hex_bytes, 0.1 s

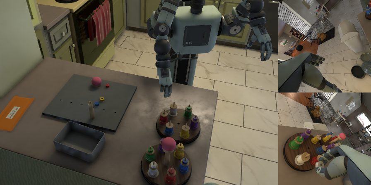R 123 772 884, 0 100 0, 11 0 -99, 14, tips 13 24 105, 20 51 106, 5 51 106, -8 35 49. L 513 629 990, 0 100 0, -38 0 92, 81, tips 13 10 103, 18 -89 104, 3 -89 105, -11 -90 102. Base. Camera 910, 0 66 75, 100 0 0

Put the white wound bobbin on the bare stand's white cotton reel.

87584580480280C7DDFFF800800800800800800800800800800800800800800800800800800000800800800800800800800800800800800800800800800
